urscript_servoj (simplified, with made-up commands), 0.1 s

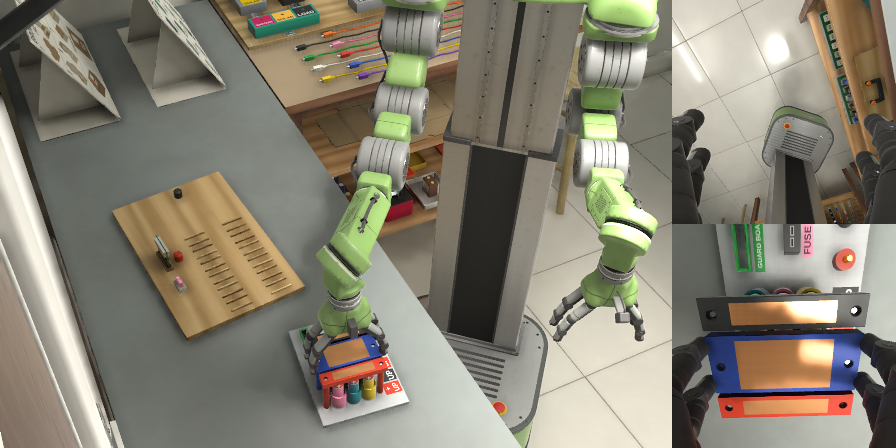R joints -3 31 44 29 48 -131 -75, 642 -164 104, -1 0 -100, -59 81 1, 120, tips 19 -67 147, 18 69 146, -18 69 146, -18 -67 147. L joints 11 -15 94 38 112 158 -151, 491 274 159, 0 0 -100, 31 -95 0, 126, tips 18 74 147, 18 -74 147, -18 -74 147, -18 74 147. Torso joints 795. Base. Camera 1603 145 1415, -68 -23 -70, -31 95 -1
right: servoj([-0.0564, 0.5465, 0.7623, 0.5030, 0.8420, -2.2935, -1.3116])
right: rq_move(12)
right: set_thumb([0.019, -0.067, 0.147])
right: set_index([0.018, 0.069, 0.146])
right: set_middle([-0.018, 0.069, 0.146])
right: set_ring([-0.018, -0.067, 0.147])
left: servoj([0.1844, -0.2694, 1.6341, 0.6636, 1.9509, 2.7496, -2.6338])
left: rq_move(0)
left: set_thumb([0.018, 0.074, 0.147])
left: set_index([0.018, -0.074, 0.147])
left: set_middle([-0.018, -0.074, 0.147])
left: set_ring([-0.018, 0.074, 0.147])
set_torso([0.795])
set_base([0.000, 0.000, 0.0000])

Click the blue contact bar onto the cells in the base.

right: servoj([-0.0615, 0.5263, 0.7905, 0.5126, 0.8428, -2.3054, -1.3003])
right: rq_move(42)
right: set_thumb([0.018, -0.041, 0.151])
right: set_index([0.018, 0.024, 0.149])
right: set_middle([-0.018, 0.024, 0.149])
right: set_ring([-0.018, -0.024, 0.149])
left: servoj([0.1858, -0.2786, 1.6438, 0.6654, 1.9490, 2.7522, -2.6372])
set_base([0.000, 0.000, -0.0003])
